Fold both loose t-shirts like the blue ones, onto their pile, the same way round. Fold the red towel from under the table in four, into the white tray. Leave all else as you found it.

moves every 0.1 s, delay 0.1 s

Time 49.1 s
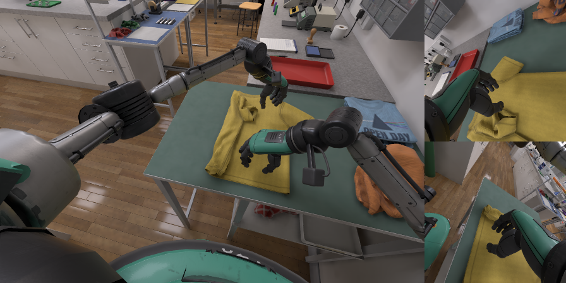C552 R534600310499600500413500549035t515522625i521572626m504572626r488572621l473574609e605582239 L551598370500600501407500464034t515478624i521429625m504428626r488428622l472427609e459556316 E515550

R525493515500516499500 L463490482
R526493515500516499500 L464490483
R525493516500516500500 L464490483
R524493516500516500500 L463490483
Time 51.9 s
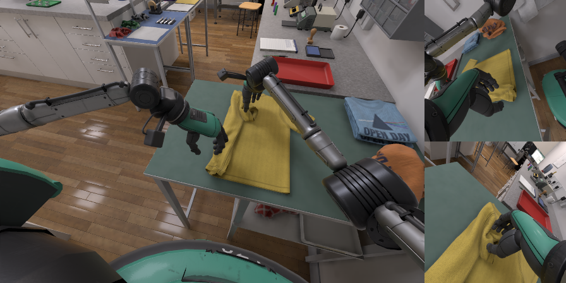C552 R534607380500600500515500599036t515521625i521572626m504573626r488572621l473574609e568571279 L499594318500600500401500489034t515478624i521429625m504428626r488428622l472427609e395551291 E515550

R501509499
R500502500500501500500
R500499500
hold
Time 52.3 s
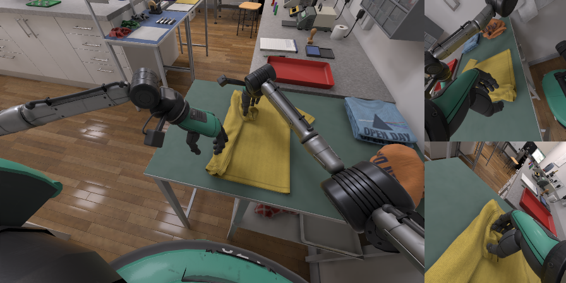C552 R535611380500600500515500599036t515521625i521572626m504573626r488572621l473574609e567572278 L499594318500600500401500489034t515478624i521429625m504428626r488428622l472427609e395551291 E515550

Rt500502500i500499500m500499500r500498500l500497500
Rt500506499i500497499m500498499r500494500l500494500
Rt501510498i500494499m500496499l500494500
Rt501509498r500495500l500496500
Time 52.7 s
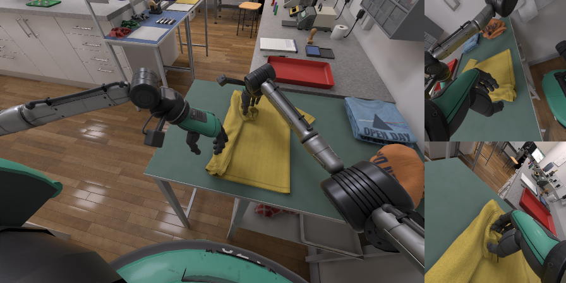C552 R535611379500600500516500599031t515525624i521570625m504571625r488569621l472570609e567572278 L499594318500600500401500489034t515478624i521429625m504428626r488428622l472427609e395551291 E515550

Rt501508498i500496499m500497499l500498500
Rt501511497i500494499m500496499r500498500l500498500
Rt501513496i500492498m500495499r500498500l500498500
Rt501516495i499490498m500494499l500498500
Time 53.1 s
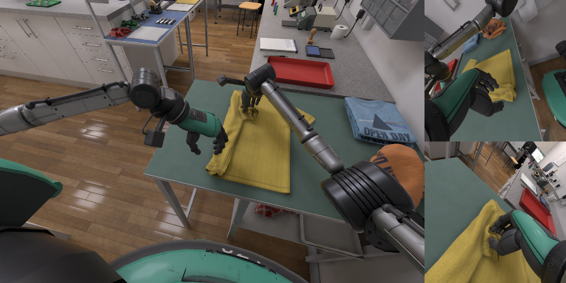C552 R535611379500600500516500599012t516537621i521563624m504567624r488565621l472567609e567572278 L499594318500600500401500489034t515478624i521429625m504428626r488428622l472427609e395551291 E515550

Rt501514495i499491498m500494499r500497500l500497500
Rt501511496i500492498m500494499r500497500l500496500
Rt501511496i500491497m500495499r500496500l500496500
Ri500490497m500495499r500496500l500496500
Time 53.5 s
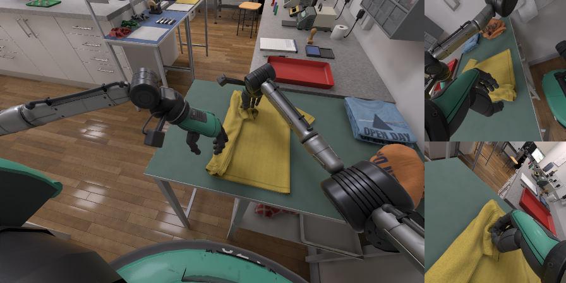C552 R535611379500600500516500599000t517548618i521559624m504560623r488561621l472563609e567572278 L499594318500600500401500489034t515478624i521429625m504428626r488428622l472427609e395551291 E515550

Rt501510495i499488496m500496499r500496500l500497500
R500500500t501512494i499487495m500496499r500497500l500497500
Ri499486495m500496499r500497500l500497500
Rt502513494
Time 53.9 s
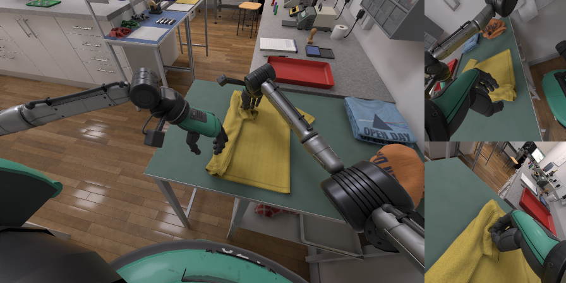C552 R535611380500600500516500599000t516549619i520559624m504556623r488557621l472559609e567572278 L499594318500600500401500489034t515478624i521429625m504428626r488428622l472427609e395551291 E515550

Rt502514493i500485495m500496499r500498500
Rt502515493l500499500
Ri500484494m500496499r500498500l500498500
Rt502516492i499484494m500496499r500498500
Rr500498500l501498500
Rt501516492i498483494m501497499r500498500
Ri498483493l500498500
Rt502517491m500497499
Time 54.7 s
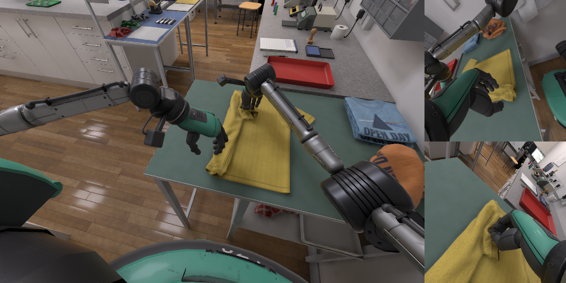C552 R535611380500600500516500599000t517549620i522557626m504552623r488552621l473555609e567572278 L499594318500600500401500489034t515478624i521429625m504428626r488428622l472427609e395551291 E515550

Rt502518491m500496499r500499500
Ri499483493
Ri499482493r500499500l500499500
Rm501495498r500499500
Rt503516491m501494497r500499500l500499500
Ri500482492r500499500
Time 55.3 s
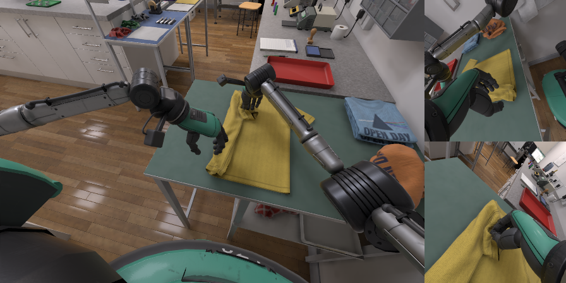C552 R535611380500600500516500599000t515552619i519557626m504553624r488550621l472552609e567572278 L499594318500600500401500489034t515478624i521429625m504428626r488428622l472427609e395551291 E515550

hold
R503497500500500501500i501481492
R508493500501500503500
R512490500501500505500
R513490499501500506500t503515492
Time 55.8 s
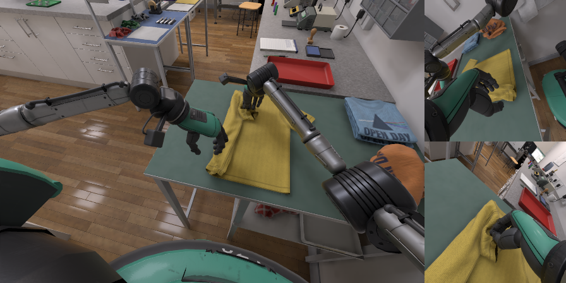C552 R536610380498600501516500599000t516553619i523556626m505551623r488550621l472552609e569573278 L499594318500600500401500489034t515478624i521429625m504428626r488428622l472427609e396551291 E515550

R513493499501500506500m500496498l501499500
R513498499501500507500
R512500499501500507500
R513501499501500507500r500501500l500501500
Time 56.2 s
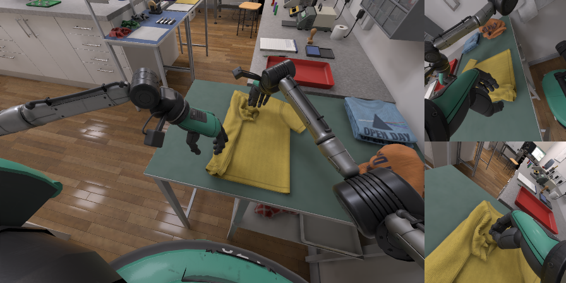C552 R541607379488599502515500599000t516553619i524555625m505551623r488550621l473552609e574574275 L499594318500600500401500489034t515478624i521429625m504428626r488428622l472427609e395551291 E515550

R513501500501500507500
R513502499501500507500t502512494i496485494
R512503499501500507500t500504498i497490497m500499500
R511505499501500507500t499496501i497495499m500501501e511501495
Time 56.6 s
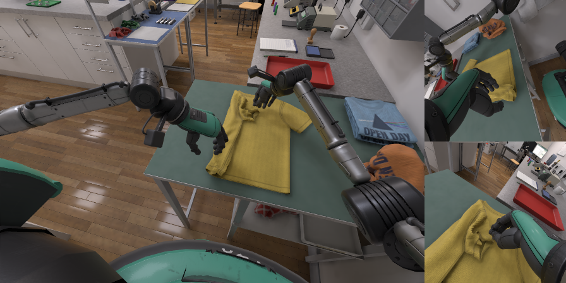C552 R547607379478597504516500599000t516553619i524555626m505551623r488551621l473552609e577576273 L499594318500600500401500489034t515478624i521429625m504428626r488428622l472427609e395551291 E515550

R512507499501500506500t499490502i498497499m499502501e513499495
R512507500501500506500i499497499e512500495
R509506500501500505500t499493502e508501496
R504502500500500503500
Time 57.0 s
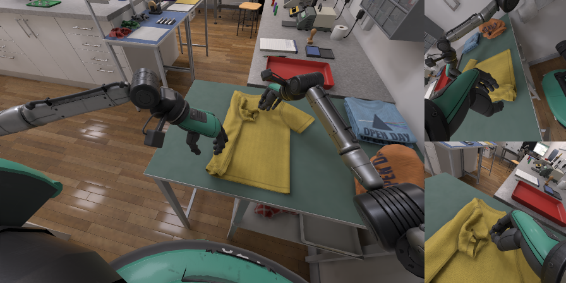C552 R552610379467594505515500599000t515545621i522555626m504553624r488551621l473552609e583577270 L499594318500600500401500489034t515478624i521429625m504428626r488428622l472427609e395551291 E515550

R501499500t500503499i500496499m500499500
Rt500496502i500497501m500497501
Rt500496502
R497498499500500498500t500489502i500508500m500509500r500510500l500510500
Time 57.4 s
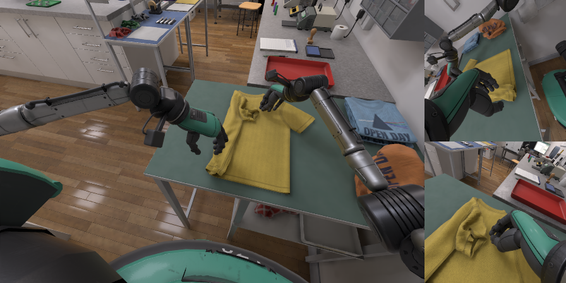C552 R552610379466594505515500599000t514543622i522553626m504552625r488551621l473552609e583577270 L499594318500600500401500489034t515478624i521429625m504428626r488428622l472427609e395551291 E515550

R493494500499500494500t500486501i500515500m500514500r500517501l500514500
R490490500499500491500t501483501i499519500m500519501r500520501l500515500
R489489500499500491500t501487501i499514500m501512500r500512500l500514500
R490490500499500491500m500509499r500507499l500510500
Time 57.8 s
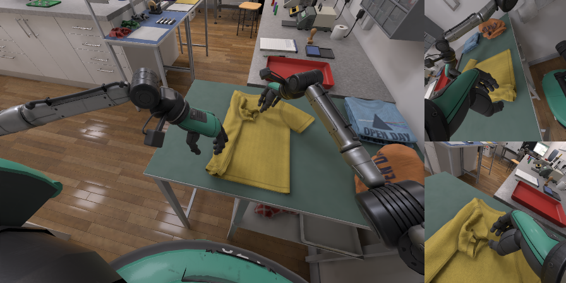C552 R550608379473596504515500599022t514528624i522566626m504565626r487567622l472565609e582575271 L499594318500600500401500489034t515478624i521429625m504428626r488428622l472427609e395551291 E515550

R489491500498500491500t500497500
R489493500498500492500m500502500
R488497501499500493500l500501500
R487501501499500493500
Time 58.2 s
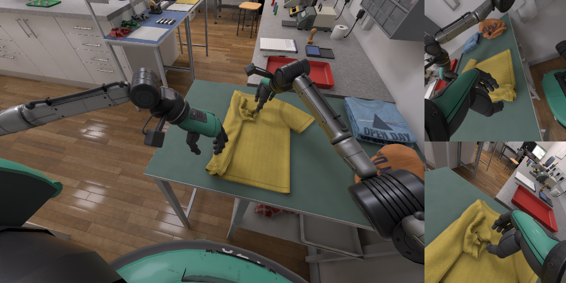C552 R546605379486599502516500599037t515521625i521573626m504573625r487573621l472575609e579573275 L499594318500600500401500489034t515478624i521429625m504428626r488428622l472427609e395551291 E515550

R487502501499500494500
R486502500499499494500
R487502500499500494500
R490504501500500495500
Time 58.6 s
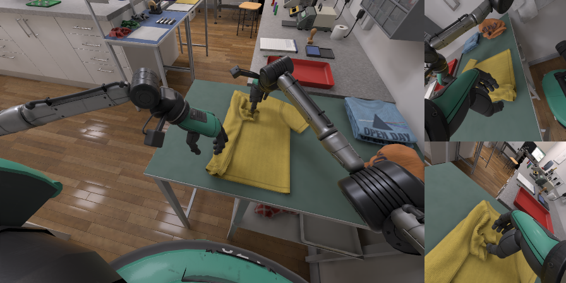C552 R540606379495600500515500599038t515520625i521573626m504573625r487574621l472576609e574571278 L499594318500600500401500489034t515478624i521429625m504428626r488428622l472427609e395551291 E515550

R495508500
R499511499
R501512500
R501511500
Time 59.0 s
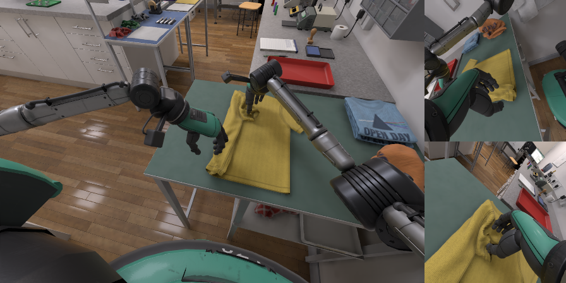C552 R538610379500600500515500599038t515520625i521573626m504573625r487574621l472576609e571571278 L499594318500600500401500489034t515478624i521429625m504428626r488428622l472427609e396551291 E515550

R500508500
R500506500
R500506499
R500505499
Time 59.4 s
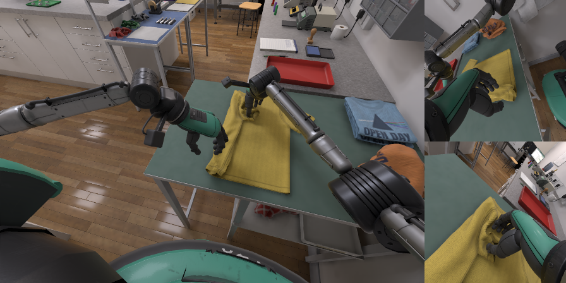C552 R538613380500600500515500599038t515520625i521573626m504573625r487574621l472576609e571572278 L499594318500600500401500489034t515478624i521429625m504428626r488428622l472427609e395551291 E515550

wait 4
Ri500500499
hold
hold
Rt500502500i500498500m500498500r500498500l500497500
Rt500506499i500499500m500499500r500495500l500495500
Rt501512498i500495500m500497500
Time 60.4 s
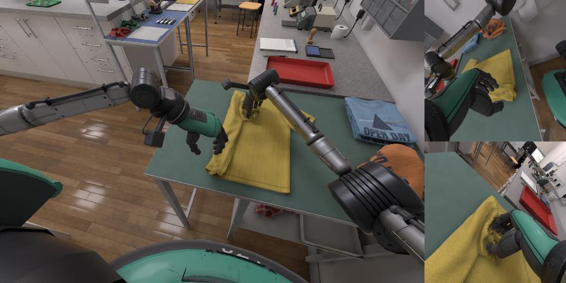C552 R538614379500600500515500599037t515521625i521573625m504573625r487573621l472575609e571572278 L499594318500600500401500489034t515478624i521429625m504428626r488428622l472427609e395551291 E515550

Rt501517496i499492499m500496499r500496500l500497500
Rt501517496i499491499m500495499r500497500l500497500
Rt501514496i500491498m500494499r500496500l500496500
Rt501511497i500492498m500494499r500496500l500496500
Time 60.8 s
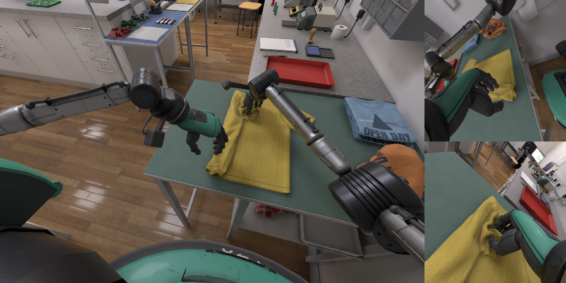C552 R538614379500600500515500599015t516537621i520565624m504569624r487568621l472570609e571572277 L499594318500600500401500489034t515478624i521429625m504428626r488428622l472427609e395551291 E515550

Rm500495499r500496500l500496500
Rt500507498i500494499m500495499r500496500l500496500
Rl500496500
Rt501511496i500491498m500495500r500497500
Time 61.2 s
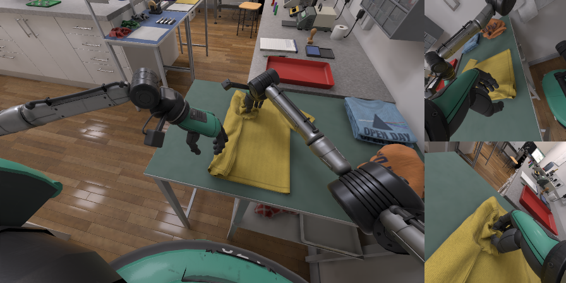C552 R538614379500600500515500599001t516545620i521560624m504561623r487562621l472564609e571572278 L499594318500600500401500489034t515478624i521429625m504428626r488428622l472427609e395551291 E515550

Rt501512495i499490497m500495499r500497500l500497500
Rt501514494i499489497m500495499r500497500
Rt502516492i499487495m500494498r500497500l501497500
R500500500t502517492i500486495
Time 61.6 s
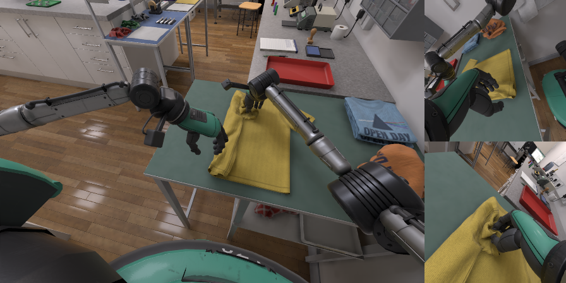C552 R538614379500600500515500599000t516545620i520560624m504559624r487559621l472561609e571572277 L499594318500600500401500489034t515478624i521429625m504428626r488428622l472427609e395551291 E515550

Rm501494498r500498500l500498500
Rt502518491i500485495
Rm501494498r500498500l500498500
hold
Rt501519491i498484494m500493498
Rr500499500
Rm500493497l500499500
Rt502520490i499483494r500498500
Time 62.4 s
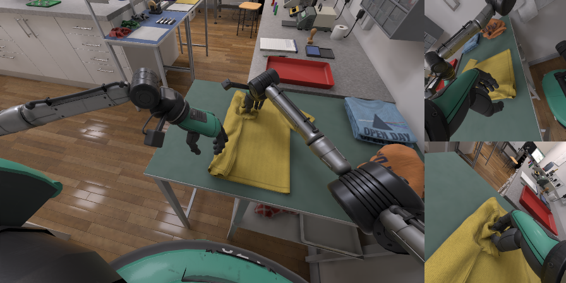C552 R538614379500600500515500599000t516545621i520561625m504557625r487555622l472556609e571572278 L499594318500600500401500489034t515478624i521429625m504428626r488428622l472427609e396551291 E515550

Rl500499500
hold
Rm501493497l500499500
Rt502521490i500482493
R501499500
R503495500500500503500m500492497
R505491500500500505500
R506489500501500505500r500499500
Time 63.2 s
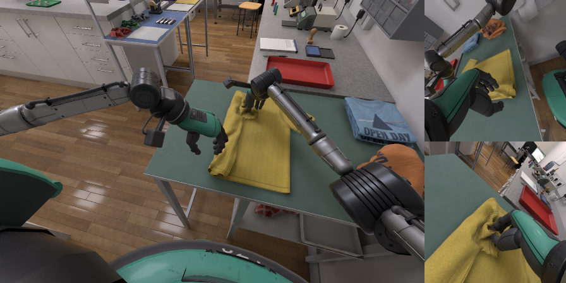C552 R539613379497600500515500599000t517546622i522560626m504557625r487553622l472555609e571572277 L499594318500600500401500489034t515478624i521429625m504428626r488428622l472427609e396551291 E515550

R507490499501500506500l500499500
R510493499501500507500t502521489
R513497499501500508500
R514499499501500508500
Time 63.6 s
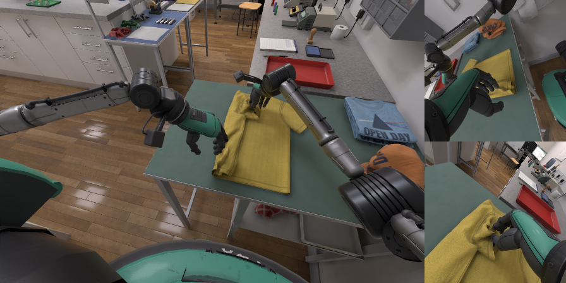C552 R542609379487599502515500599000t517546622i522560626m504556625r487553622l472554609e575573276 L499594318500600500401500489034t515478624i521429625m504428626r488428622l472427609e395551291 E515550

R515500499501500508500
R512500499501500506500
R509502499501500505500
R508504499501500505500
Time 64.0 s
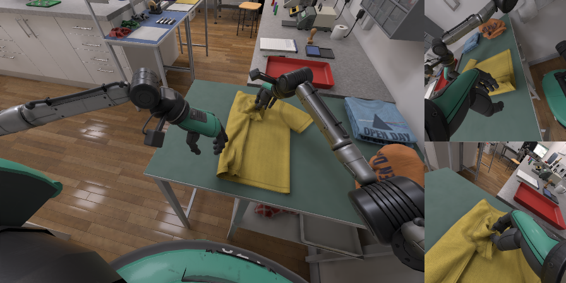C552 R547609379476597504515500599000t517546622i522560626m504556625r487553622l472554609e580576272 L499594318500600500401500489034t515478624i521429625m504428626r488428622l472427609e395551291 E515550

R508504499501500504500
hold
hold
hold
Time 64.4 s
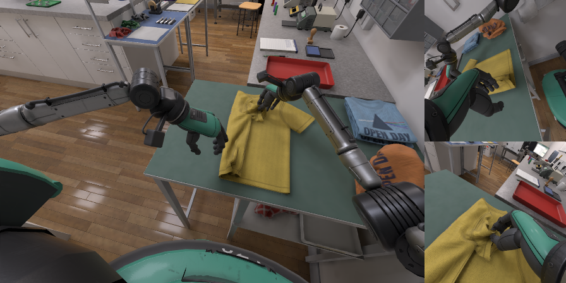C552 R549610379473596505515500599000t517546622i522560626m504556625r487553622l472554609e581577271 L499594318500600500401500489034t515478624i521429625m504428626r488428622l472427609e395551291 E515550

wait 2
R497499499499500499500
R494498498499500498500
R492498498500500497500
R492498498500500497500
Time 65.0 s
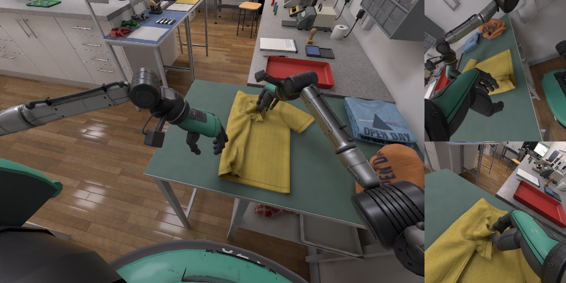C552 R548610378474597504515500599000t517546622i522560626m504556625r487552622l472554609e581576271 L499594318500600500401500489034t515478624i521429625m504428626r488428622l472427609e395551291 E515550

R491498498499500497500e499497503
R492498499499500497500
R493499499500500498500
R492501498500500498500
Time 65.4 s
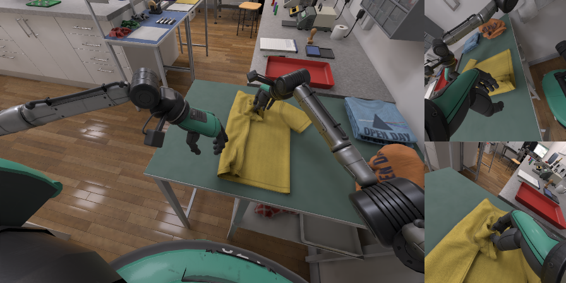C552 R545610378479598503515500599000t517546622i522560626m504556625r487552622l472554609e580576272 L499594318500600500401500489034t515478624i521429625m504428626r488428622l472427609e395551291 E515550

R492502497
R492502497500500499500
R492502497500500498500
R492502497
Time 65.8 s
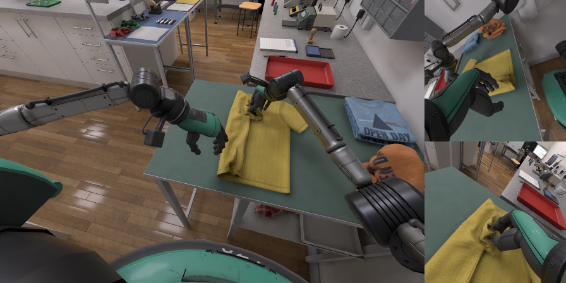C552 R541611376481598503515500599000t517546622i522560626m504556625r487552622l472554609e578576272 L499594318500600500401500489034t515478624i521429625m504428626r488428622l472427609e395551291 E515550

hold
hold
hold
hold
R502499501500495500500 L502499518500499500500t500498500i500501500m500502500r500502500l500502500
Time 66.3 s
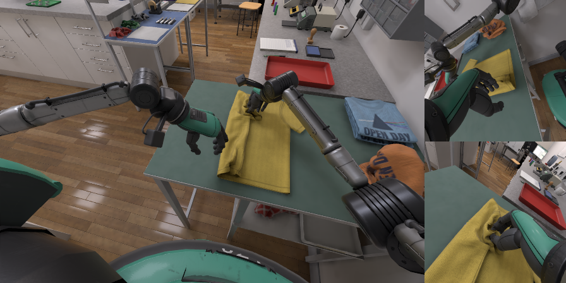C552 R539611376482598503515500599000t517546622i522560626m504556625r487552622l472554609e577577272 L499594318500600500401500489034t515478624i521429625m504428626r488428622l472427609e395551291 E515550

R503499501500490500500 L504497537500497500500t500494500i500505500m500506500r500505500l500505500
R505499502500489500500 L506497544500495500500r500505500l500505500e516504516
R505499502500489500500 L506497543500495501500t500495500i500505500m500506500r500505500l500505500
R504498501500488500500 L505497543500495500500t500496500i500505500m500506500r500505500l500505500
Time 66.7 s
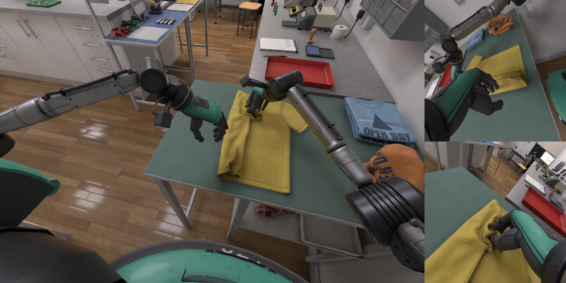C552 R541611376482598501504500600000t518546622i522560626m504556625r487552622l472554609e579576273 L500593331500600500401500485025t515473624i521433625m504433626r488432622l472431609e400553296 E515550

R504498500500488500500 L504497542501496500500t500496500i500505500m500506500r500505500l500505500
R504498500500489500500 L504496542501496500500t500496500i500505500m500506500r500505500l500505500
R504498501500489500500 L507497542501495500500t500496500i500505500m500506500r500506500l500505500
R505500501500489499500 L516503541t500496500i500505500m500506500r500506500l501505500
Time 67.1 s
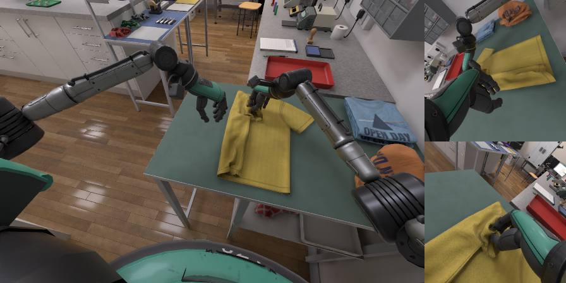C552 R542610377483598498486500599000t518546622i522560626m504555624r487552622l472554609e581573274 L502592350500600500402500478014t515469624i521439625m504440626r488438622l472437609e409555303 E515550

R505500501500489498500 L525509540t500495500i500505500m500506500r500506500l501505500
R505500501501488498500 L530511539t500495500i500505500m500505500r500506500l500505500
R505500500501488498500 L531511539t500495500i500506500r500505500l500505500
R505500500501489497500 L531511539t500495500i500505500l500504500
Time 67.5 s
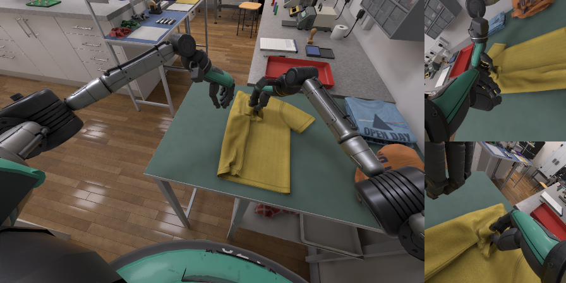C552 R544610377486599496469499595000t518546622i522560626m504555624r487552622l472554609e581571275 L512594367500600499403500476002t515463624i521445626m504448626r488446622l473443609e425557311 E515550

R504500500501489497500i498481493 L530511539t500495500e552491514
R503500500501490498500 L527510536t501492497i499505498m500503498
R504500500501491498500m500494497 L525508533t501485494i499509496m500504497
R503500500500493498500t501522489r500499500 L522511524t502482492i499511495m500505497
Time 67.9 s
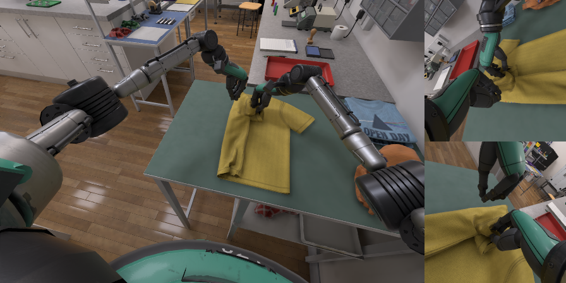C552 R546611377490599496454500589000t518546622i521560626m504555624r487552622l472554609e581569277 L524600384500600499403500476000t515459625i521448626m504450625r488449622l472447609e448554317 E515550

Rm501494497 L518517510t502487495i499509497m500503499
R500499499500499500500 L512517502t501497499i499504499m501500500
Rm501493497l500499500 L505509500t501499499i499503499m501500500
Ri499480492 Lt500499499i500503499
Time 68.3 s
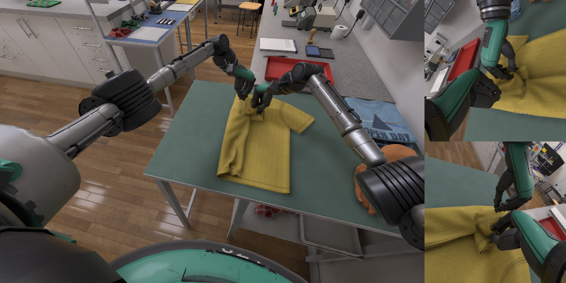C552 R547611377492600495448500586000t518546622i521561626m504555624r487552622l472554609e580567278 L532606390500600500403500476000t515457623i521448626m504451625r488449622l472447609e464551317 E515550

R500500500
hold
hold
hold
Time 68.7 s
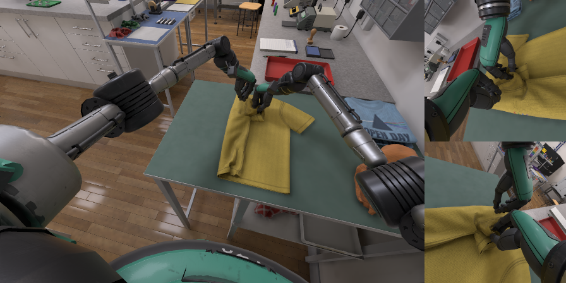C552 R547611377492600495448500586000t517546622i520561626m504555625r487552622l472553609e581567278 L532607390500600500403500476000t515459623i522449626m504450625r488449622l472447609e465551317 E515550

R502501497t501519491i500482494m501495498r500501500l500501500
R504501494t499507497i501489496m500499499r500504500l500504500
R506500494t498488502i501501499m500508500r500510500l500509500
R506499496t498478502i501510499m500512500r500515500l500515500
